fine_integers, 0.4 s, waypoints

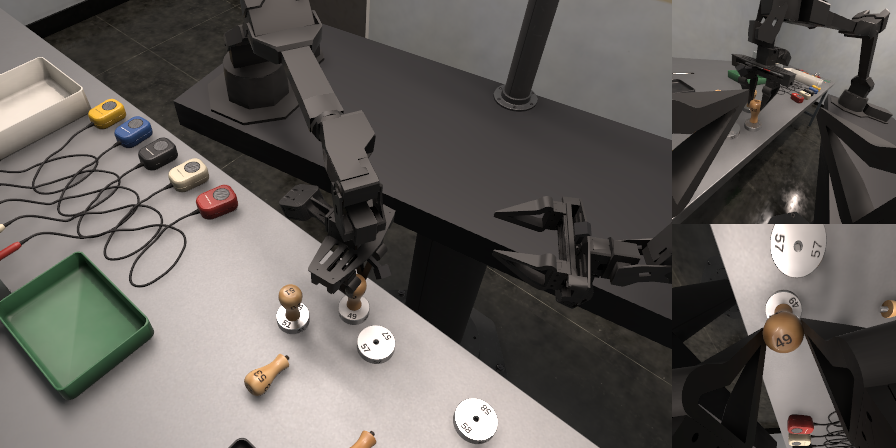R 395 -33 78, 0 0 -100, 100 -5 0, 33. L 284 130 177, 35 -94 1, -94 -35 1, 66. Camera 796 194 756, -54 -35 -76, -53 85 -1
39463,-3262,7795,-22813,-21598,72,3316,28350,12951,17699,14632,-10086,14640,6556

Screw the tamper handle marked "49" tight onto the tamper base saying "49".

39323,-3398,10638,-19011,-24993,113,2315,28341,12933,17689,14639,-10089,14634,6556
